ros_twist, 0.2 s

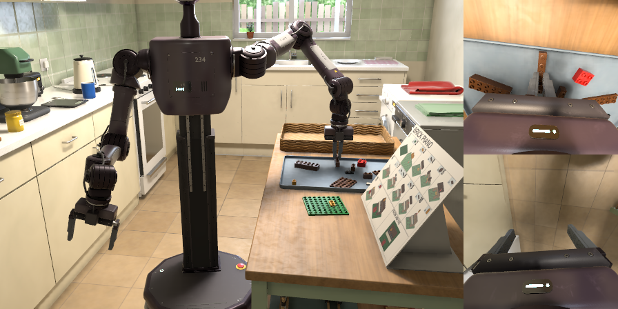R 528 -302 -16, -1 -27 -96, 8 96 -27, 110. L 37 578 43, 0 0 -100, 21 98 0, 8. Base. Camera 1653 50 623, -94 6 -33, 6 100 -2

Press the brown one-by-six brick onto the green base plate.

right_twist: {linear: {x: 0.000, y: 0.000, z: 0.000}, angular: {x: 0.00, y: 0.00, z: 0.00}}
right_gripper: {position: 0.110}
left_twist: {linear: {x: 0.021, y: -0.005, z: 0.101}, angular: {x: 0.00, y: 0.00, z: 0.00}}
left_gripper: {position: 0.000}
cmd_vel: {linear: {x: 0.000, y: 0.000}, angular: {z: 0.00}}
